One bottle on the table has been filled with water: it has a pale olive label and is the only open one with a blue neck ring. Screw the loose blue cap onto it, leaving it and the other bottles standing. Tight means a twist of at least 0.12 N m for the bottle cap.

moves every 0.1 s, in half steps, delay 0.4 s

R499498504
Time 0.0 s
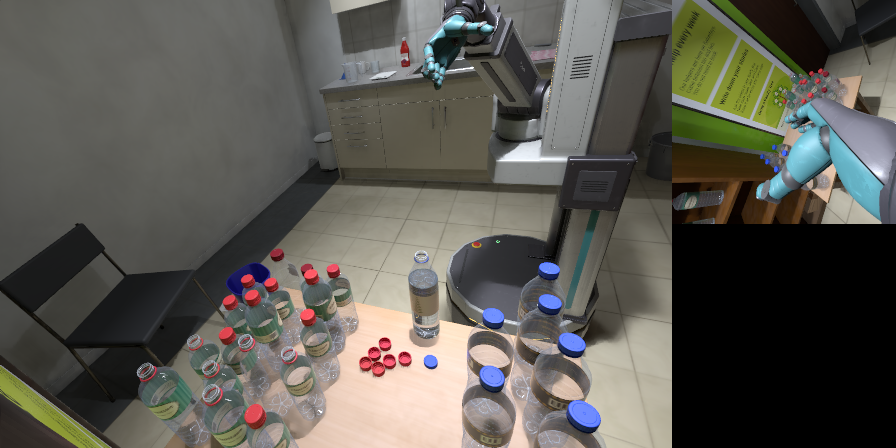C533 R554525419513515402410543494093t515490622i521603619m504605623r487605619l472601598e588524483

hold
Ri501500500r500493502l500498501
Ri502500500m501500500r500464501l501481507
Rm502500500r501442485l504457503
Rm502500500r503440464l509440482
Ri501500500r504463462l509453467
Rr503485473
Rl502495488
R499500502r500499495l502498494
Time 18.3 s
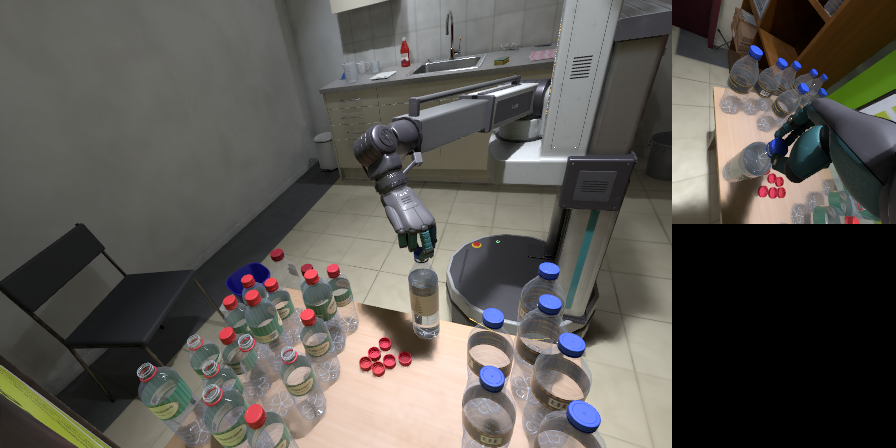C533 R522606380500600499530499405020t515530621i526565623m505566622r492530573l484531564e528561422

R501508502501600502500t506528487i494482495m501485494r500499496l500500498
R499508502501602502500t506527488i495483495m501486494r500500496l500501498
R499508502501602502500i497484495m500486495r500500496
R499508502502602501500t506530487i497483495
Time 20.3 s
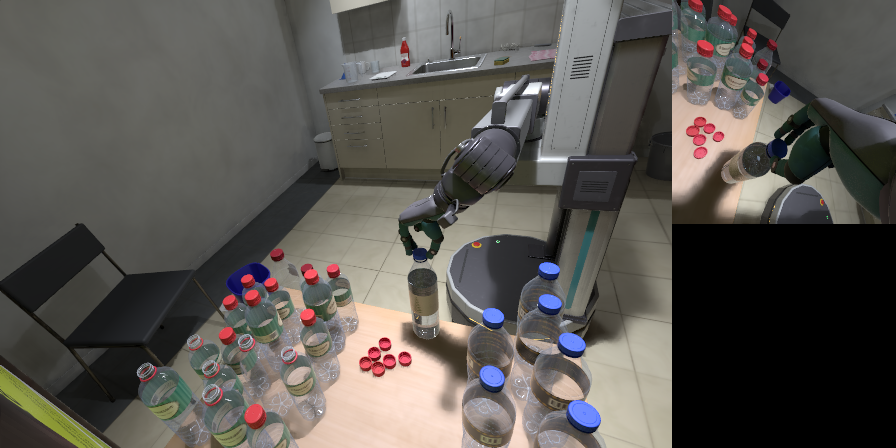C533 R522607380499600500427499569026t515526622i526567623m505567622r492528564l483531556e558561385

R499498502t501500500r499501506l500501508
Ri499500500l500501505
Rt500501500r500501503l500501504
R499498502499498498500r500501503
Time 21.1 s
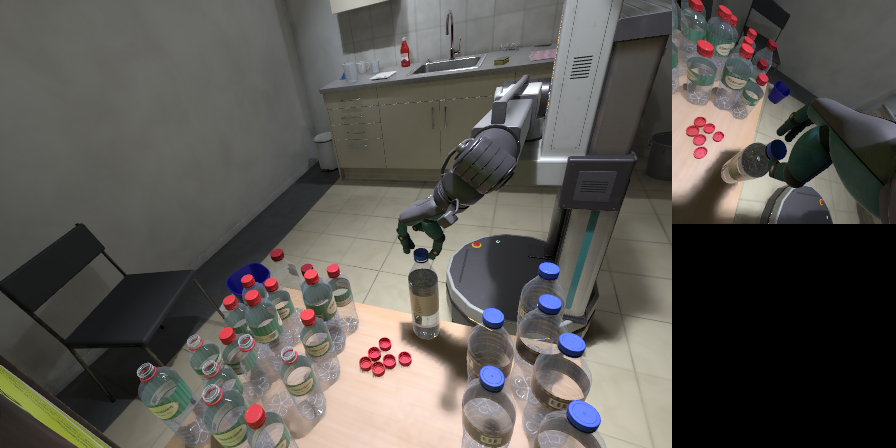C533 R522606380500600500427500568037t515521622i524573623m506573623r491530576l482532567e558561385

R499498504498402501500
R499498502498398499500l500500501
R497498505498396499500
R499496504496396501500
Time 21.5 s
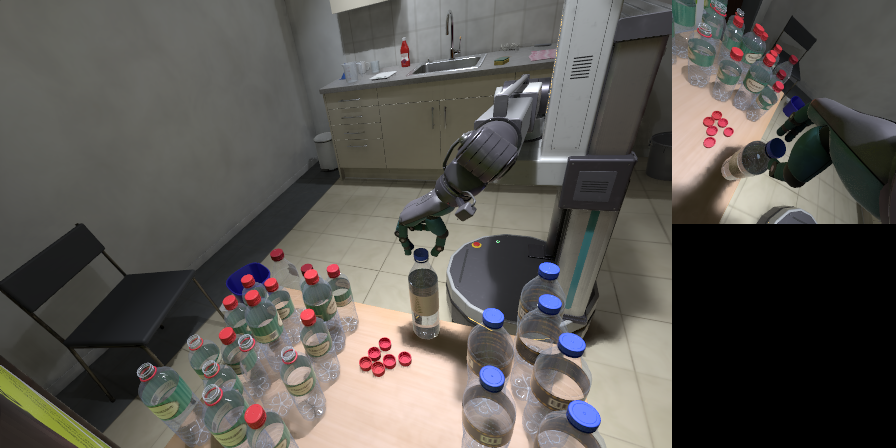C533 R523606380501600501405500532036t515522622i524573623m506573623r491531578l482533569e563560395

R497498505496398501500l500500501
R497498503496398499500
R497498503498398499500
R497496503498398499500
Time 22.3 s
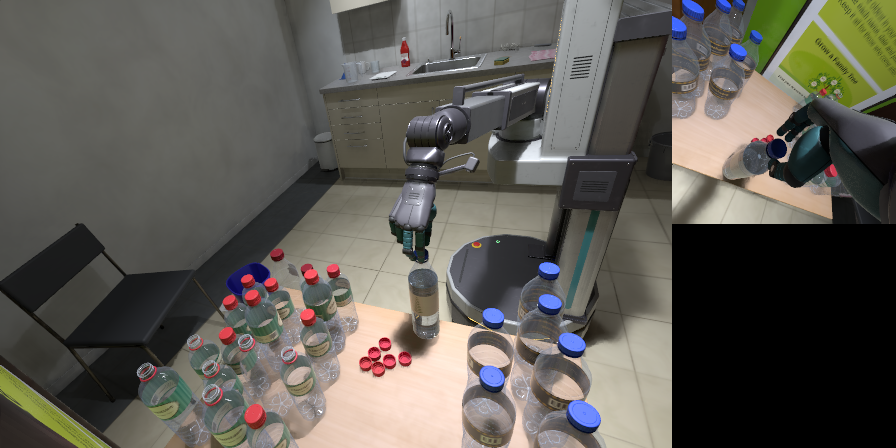C533 R523606380499600502462501408036t515522622i524573623m506573623r491531578l482532570e547560424

R499498502499460498500
R499498502499480498500
R499498504
hold
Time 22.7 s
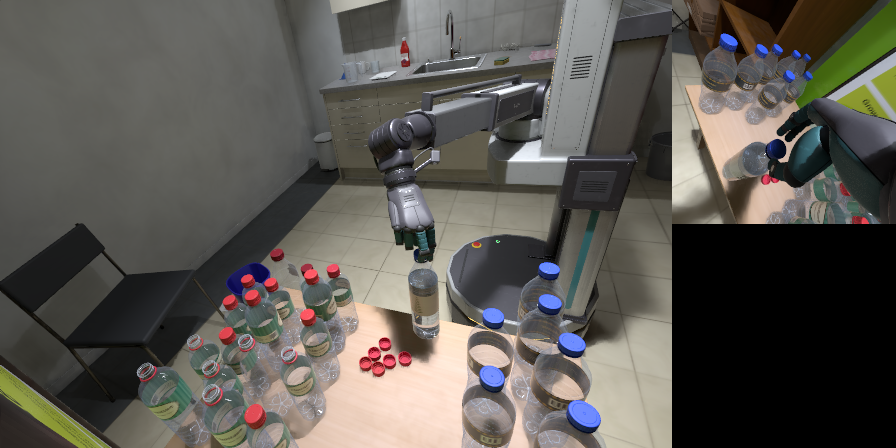C533 R523606379499600500521500402036t515522622i524573623m506573623r491531578l482532570e531560423

hold
hold
R497498503t500503500i500494499m500497500
R495498504501500498500t500506500i500492499m500494500
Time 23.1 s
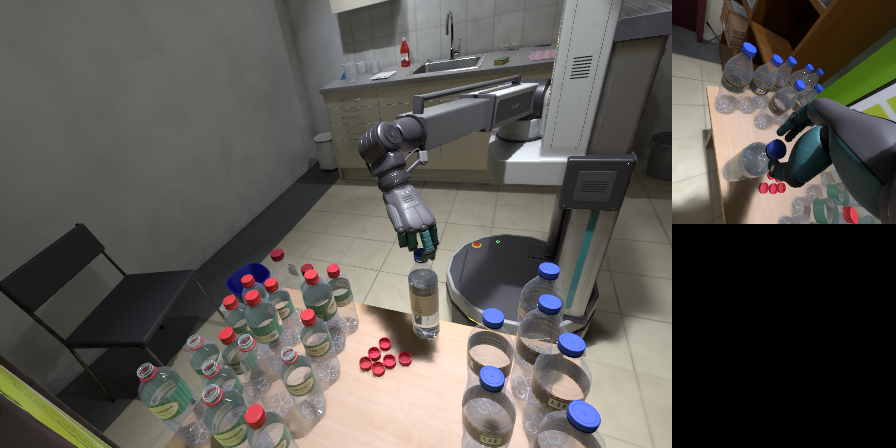C533 R523606380499600500530500405036t515522622i524573623m506573623r491531578l482532570e529560422

Rt500509500i500494500m500491500
R499498502i500501500m500496500
Rt500504499i499500500m500500499r500500499l501500500
Ri499498500r500499497l501499498
Rt500505498i499494499m500494498
Rm500495499r500499496l501500498
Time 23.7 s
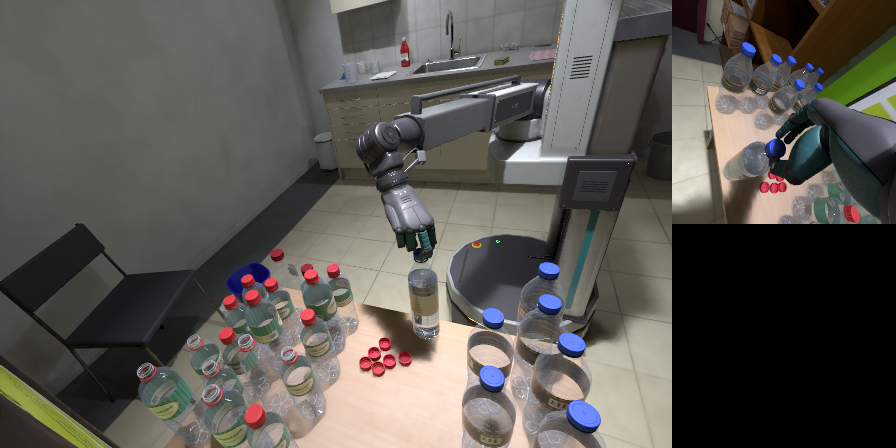C533 R522606380501600501530500405023t515528622i524567623m506566623r491531578l482532570e528560422

R499504504498502501500
R499510504498508501500r500500497l501500499
R499510504500532500500
R499510504502558499500
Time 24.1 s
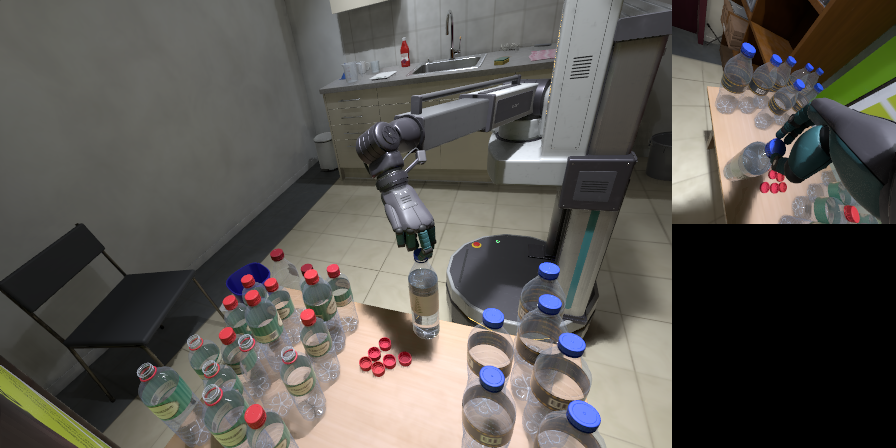C533 R522605380501600501530500405020t515531621i523566623m507565622r492530576l482532568e528560422

R501510504502584499500
R501510504501600502500
R503510503501606502500
R502510501501610502500
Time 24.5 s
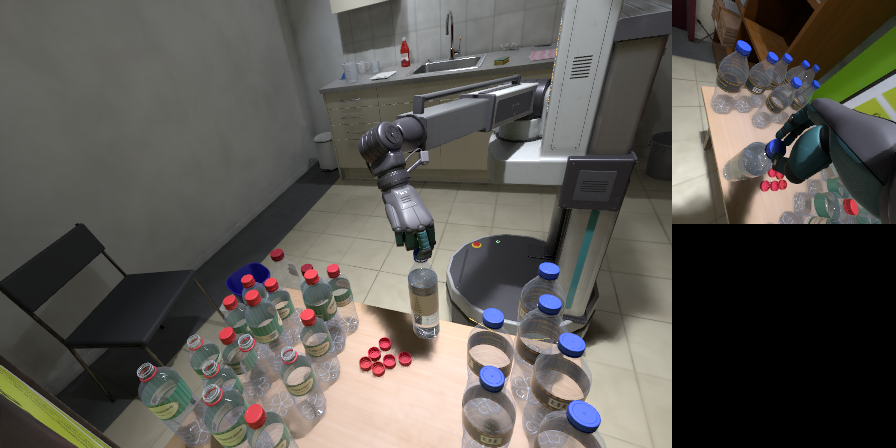C533 R522606380501600500515500401019t514531620i523566623m507565622r492530574l483531566e533561424

R502510501501608502500
R502510501501606502500
R502510501501594502500
R500510500502574501500
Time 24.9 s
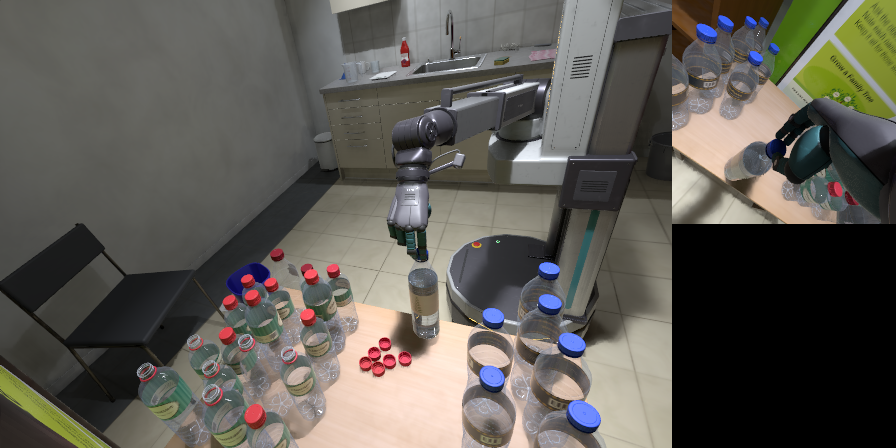C533 R523606380501600500445501416020t514531620i523566623m507565622r492530574l483531566e552561422

R500510500502544501500
R501508502501518502500
hold
hold
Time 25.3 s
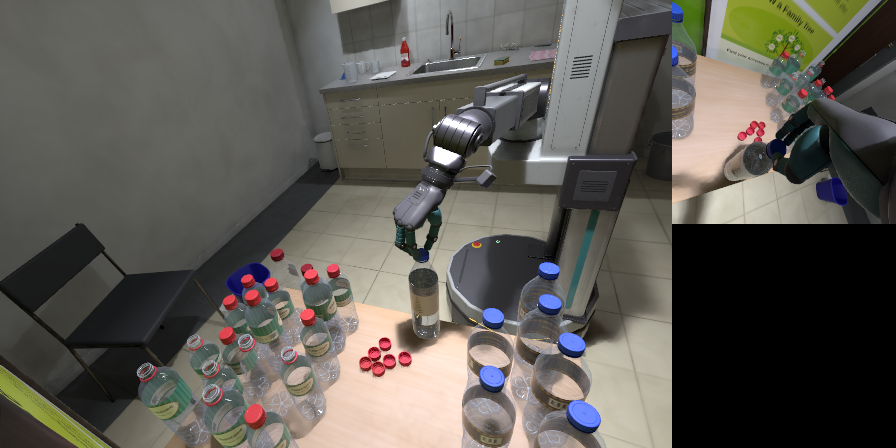C533 R523606380501600499404500472020t514531620i523566623m507565622r492530574l483531566e562561410

R501510502502502499500
R501516502502512499500
R498520501499522498500
R498520501499528498500
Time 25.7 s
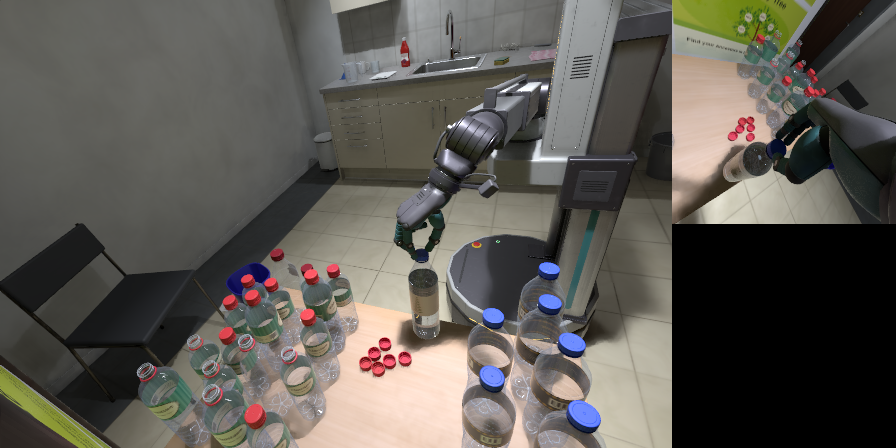C533 R523606379500600499401500485019t513531620i523566623m507565622r492530574l483531566e563561408

R500520500502530499500
R500520500502532499500
R500518500500530500500
R500518500500520500500
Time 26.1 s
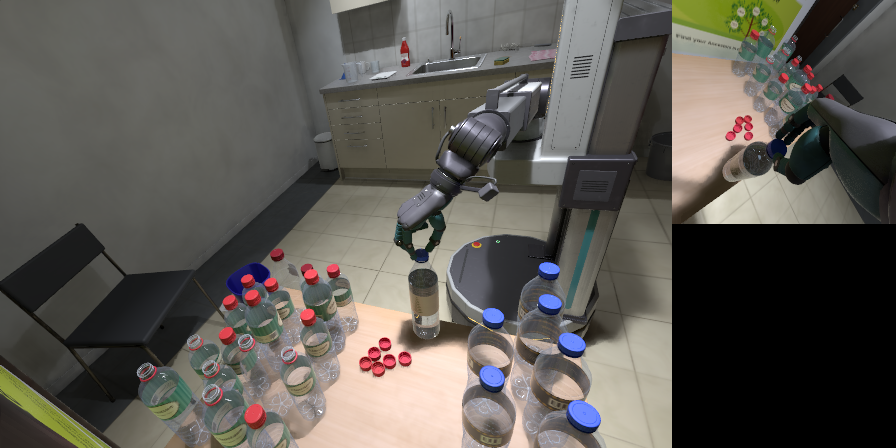C533 R523607379500600499400500496020t512531620i524566623m507566622r492530574l483531566e563561405

hold
hold
R499518502500510500500
R499518502500520500500
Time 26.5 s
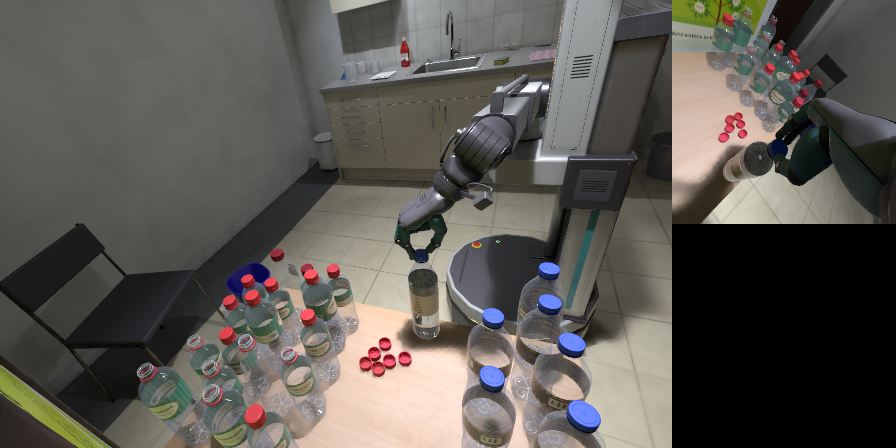C533 R523607379500600499401500516020t510531619i524566623m507567622r492530574l483531566e563562399

R499520502500524500500
R499520502500524500500
R499520502500524500500
R501520502500524500500
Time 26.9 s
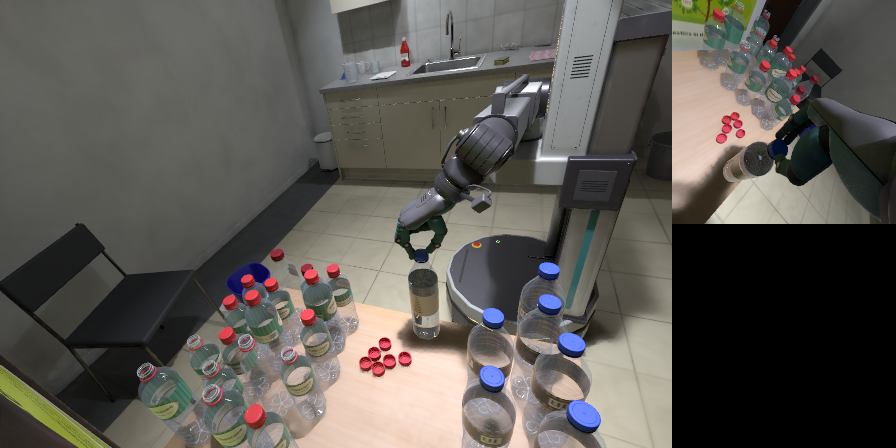C533 R523607379500600500402500522020t509531619i524566622m507567622r492530574l483531566e563562397

R500520500500516500500
hold
hold
R501520502500512500500
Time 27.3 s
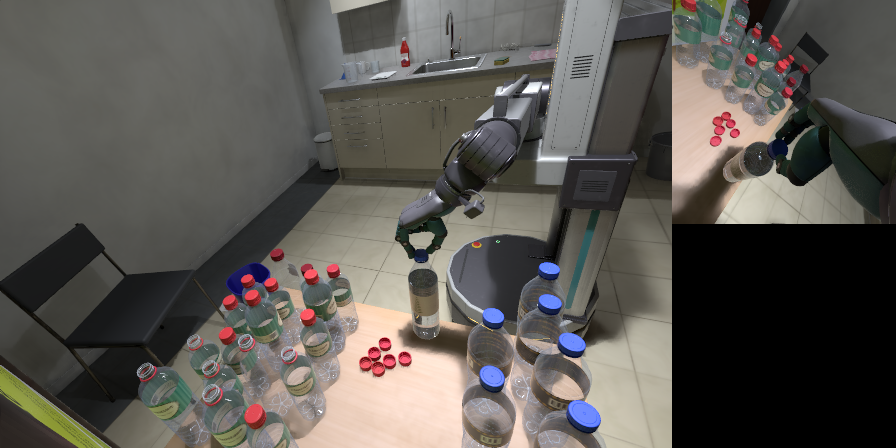C533 R522607379500600499408500538020t508531619i524566622m507567622r492530574l483531566e562562393

R501520504500524500500
R501522502500530500500
R500522500502528499500
R500522500502518499500
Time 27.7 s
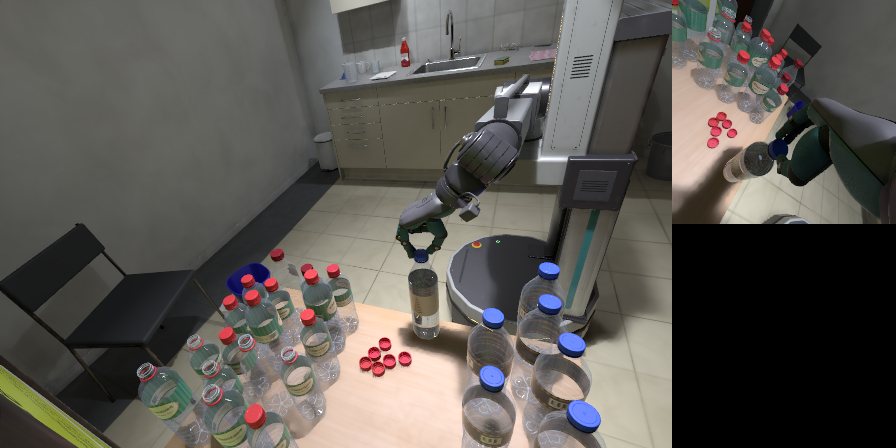C533 R522607379500600499410500543020t507532618i524566622m507567622r492530574l483531566e562562391

R501512502t505508499m499495499
Rt503510498r500500498
Rt503512497i500495499l501500499
Rt502509498i500496499m500496499
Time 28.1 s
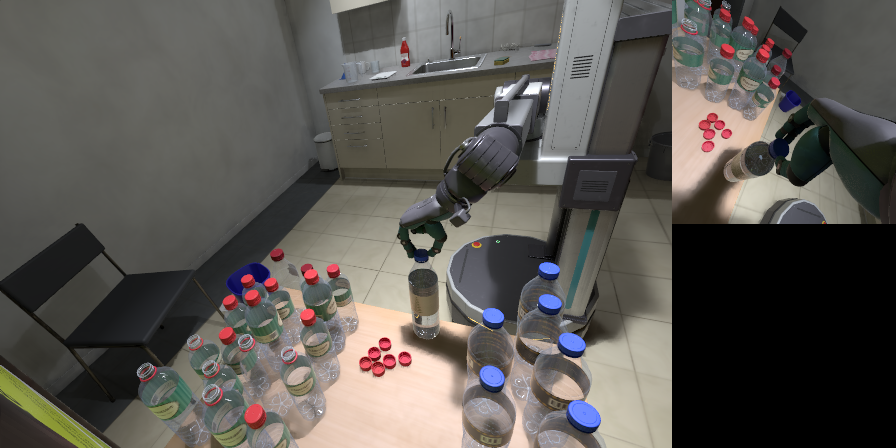C533 R522609379500600500419500559024t510528621i524566623m507567622r492530574l483531566e560563387

R501504502t501503500i500499500m500499500r500500499l500500501
R499502502t501499500i499500500m501500500r500500501l500500501
R499500502t501499500i499501500m500501500
R501498502t501499500
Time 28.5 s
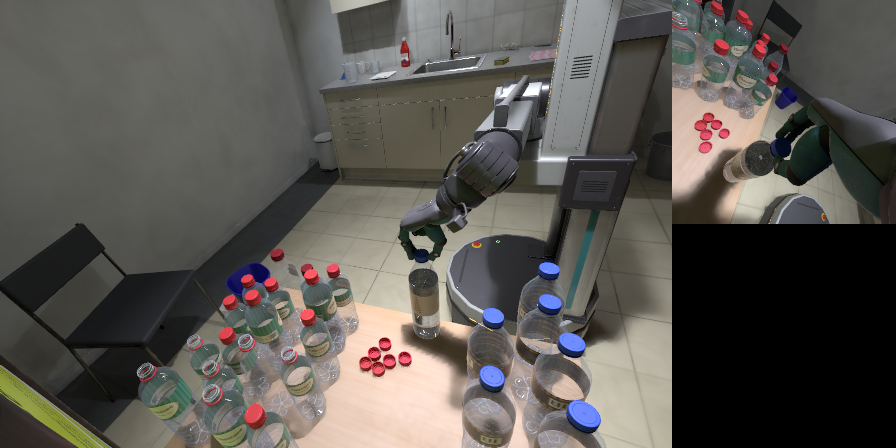C533 R523609379499600500420499560023t510528621i524566623m506567623r492530573l483531565e560563387

R501498502t501499500i500501500m500501500
R501496502i500501500
R499488502t501496500i500505500m500505499
R499478502t502493501i500508500m500507500r500500502l500501502
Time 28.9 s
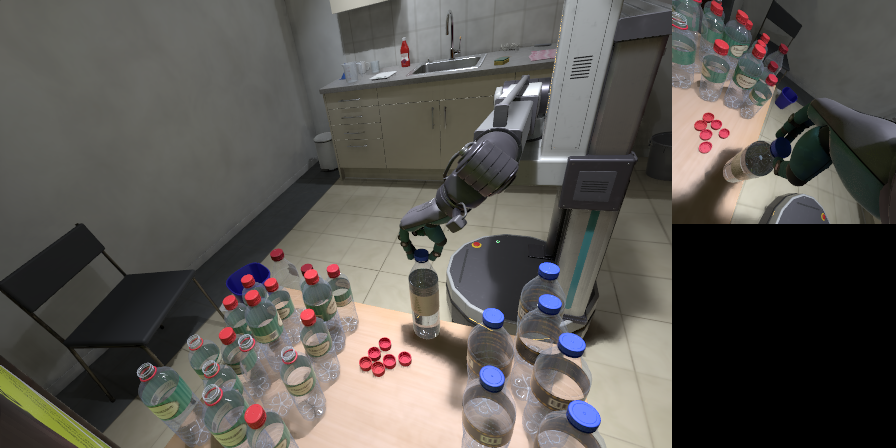C533 R522609379500600500420499560027t510526621i523567623m506568623r492530574l482531566e560563387

R499464502t503494501r499501503
R501452504498500501500m500504500l500501502
R508442512490500507500t502498500m500502500l500501502
R514436521481500514500i500501500r500500501
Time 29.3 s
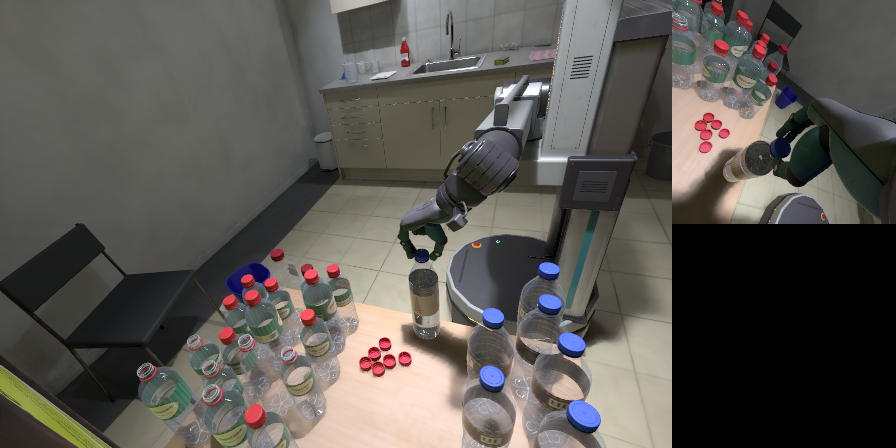C533 R523607379500600500420500560033t511524621i523571623m506572622r492530574l482531566e560561387

R520442528476500519500t501499500
R523454531475500522500l500500501
R524460533473500522500l500500501
R522462533473500522500
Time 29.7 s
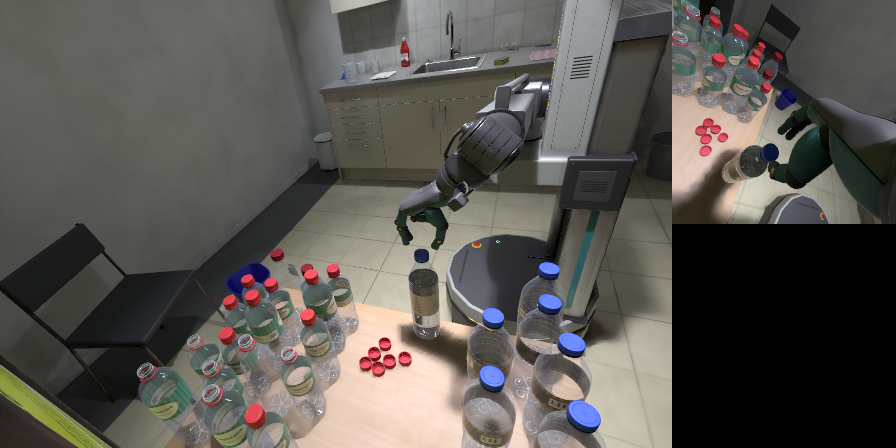C533 R524597380496600495420500560043t514519622i523576623m506577623r491531577l482532568e563551392

R522462533473500522500l500500501
R523464531473500522500
R520470526478500517500
R514478519485500513500
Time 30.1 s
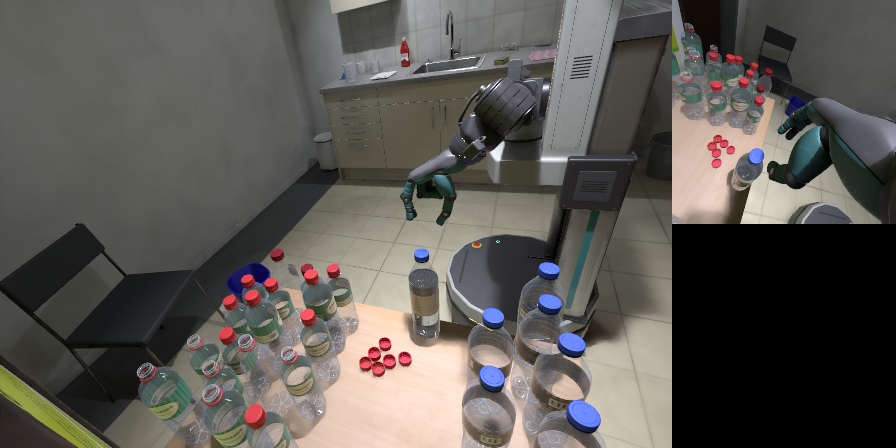C533 R528587385481595476420499560044t514518622i524577623m506577623r491531578l482533569e575547406

R505488511491500507500
hold
hold
hold
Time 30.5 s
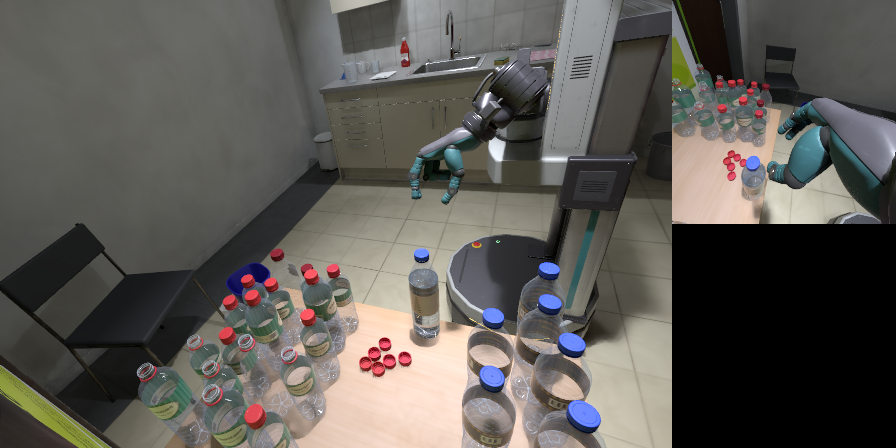C533 R532580390469586461420499560044t514518622i524577623m506577623r491531578l482532570e584547418

hold
hold
hold
hold
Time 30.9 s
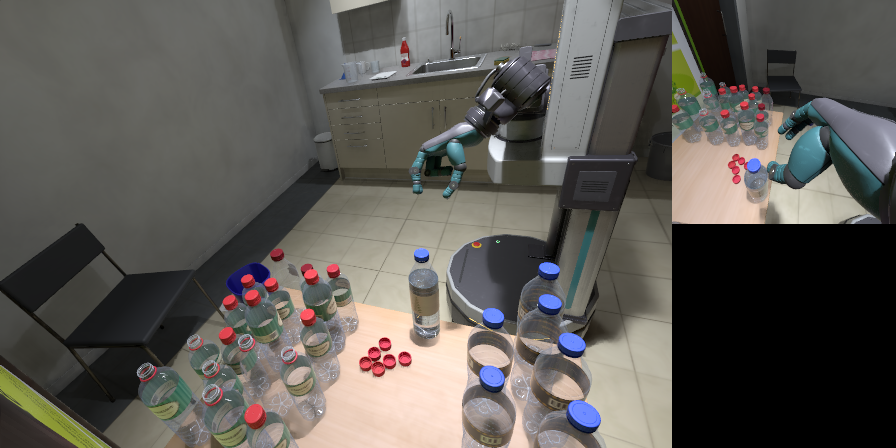C533 R532579391467585458420499560044t514518622i524577623m506577623r491531578l482532570e584547419

hold
hold
hold
hold
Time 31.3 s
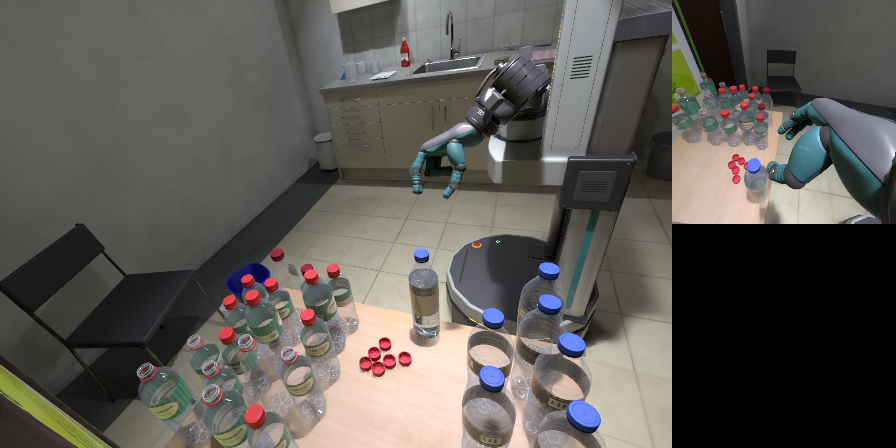C533 R532579391467585458420499561044t514518622i524577623m506577623r491531578l482532570e584547418

hold
hold
hold
hold
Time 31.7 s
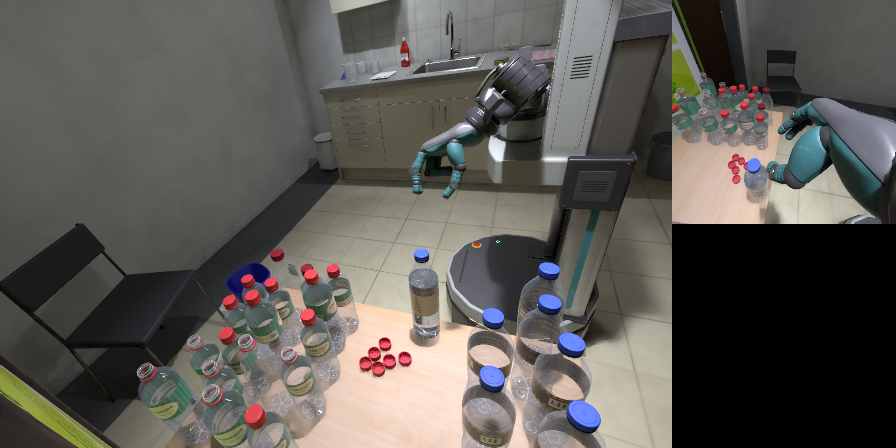C533 R532579391467585458420499561044t514518622i524577623m506577623r491531578l482532570e584547418

done
